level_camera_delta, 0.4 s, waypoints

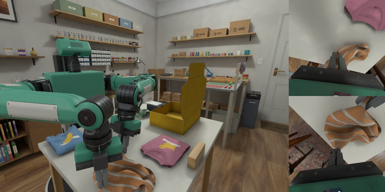R -117 325 306, 0 100 -1, 93 0 36, 2. L -83 320 441, -13 98 -16, 84 2 -54, 8. Base. Camera 401, 0 25 97, 100 0 0

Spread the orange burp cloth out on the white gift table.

R488443509500521500499 L508448517500501500497 B500500500
